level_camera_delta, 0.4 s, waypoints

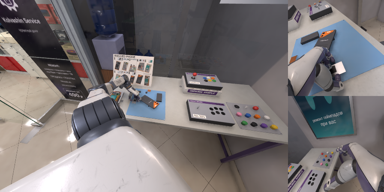R 475 256 65, 18 57 80, 98 -7 -18, 96, tips 15 -12 123, 21 106 124, 4 106 125, -13 107 122, -28 104 102. L -87 672 573, -6 94 -34, -99 -1 16, 23, tips 16 -20 106, 16 -74 107, 7 -44 74, -10 -40 66, -22 -39 59. Base. Head 57 46. Camera 672, 0 72 69, 100 0 0

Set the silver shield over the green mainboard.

R500500500 L500501500500500500493t501495500i501505500m500500499r500500500l500500500
